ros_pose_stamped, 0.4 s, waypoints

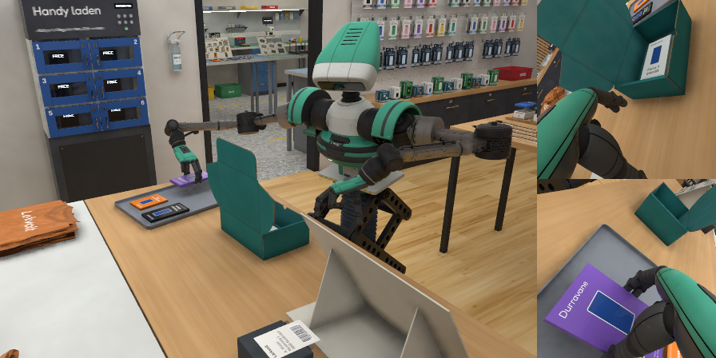R 444 -495 62, 0 2 -100, 0 100 2, 83, tips 15 -7 124, 23 91 126, 6 91 125, -9 40 59, -21 40 53. L 430 278 150, 18 -3 -98, -53 84 -12, 96, tips 15 12 123, 23 -106 124, 6 -106 125, -10 -40 66, -21 -39 60. Base. Camera 1337 1035 706, -61 -71 -35, -76 65 -2
right_pose: {position: {x: 0.4441, y: -0.4948, z: 0.0618}, orientation: {x: 0.001, y: 1.000, z: 0.011, w: 0.001}}
right_gripper: {position: 0.0834}
right_thumb: {thumb_x: 0.0152, thumb_y: -0.0074, thumb_z: 0.1245}
right_index: {index_x: 0.0233, index_y: 0.0911, index_z: 0.1258}
right_middle: {middle_x: 0.0058, middle_y: 0.0910, middle_z: 0.1251}
right_ring: {ring_x: -0.0094, ring_y: 0.0399, ring_z: 0.0589}
right_little: {little_x: -0.0211, little_y: 0.0400, little_z: 0.0534}
left_pose: {position: {x: 0.4298, y: 0.2785, z: 0.1504}, orientation: {x: -0.278, y: 0.956, z: -0.037, w: 0.082}}
left_gripper: {position: 0.0960}
left_thumb: {thumb_x: 0.0148, thumb_y: 0.0123, thumb_z: 0.1229}
left_index: {index_x: 0.0235, index_y: -0.1056, index_z: 0.1242}
left_middle: {middle_x: 0.0059, middle_y: -0.1064, middle_z: 0.1252}
left_ring: {ring_x: -0.0097, ring_y: -0.0401, ring_z: 0.0661}
left_little: {little_x: -0.0214, little_y: -0.0386, little_z: 0.0597}
base: {forward: 0.0000, left: 0.0000, turn_left: 0.000}

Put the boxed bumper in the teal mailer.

right_pose: {position: {x: 0.4444, y: -0.4950, z: 0.0844}, orientation: {x: 0.001, y: 1.000, z: 0.012, w: 0.000}}
right_gripper: {position: 0.0689}
right_thumb: {thumb_x: 0.0159, thumb_y: 0.0264, thumb_z: 0.1274}
right_index: {index_x: 0.0226, index_y: 0.0745, index_z: 0.1256}
right_middle: {middle_x: 0.0054, middle_y: 0.0726, middle_z: 0.1229}
right_ring: {ring_x: -0.0104, ring_y: 0.0417, ring_z: 0.0566}
right_little: {little_x: -0.0210, little_y: 0.0409, little_z: 0.0518}
left_pose: {position: {x: 0.4300, y: 0.2785, z: 0.1501}, orientation: {x: -0.278, y: 0.956, z: -0.037, w: 0.082}}
left_thumb: {thumb_x: 0.0148, thumb_y: 0.0125, thumb_z: 0.1233}
left_index: {index_x: 0.0233, index_y: -0.1057, index_z: 0.1242}
left_middle: {middle_x: 0.0054, middle_y: -0.1064, middle_z: 0.1252}
left_ring: {ring_x: -0.0099, ring_y: -0.0404, ring_z: 0.0662}
left_little: {little_x: -0.0210, little_y: -0.0387, little_z: 0.0600}
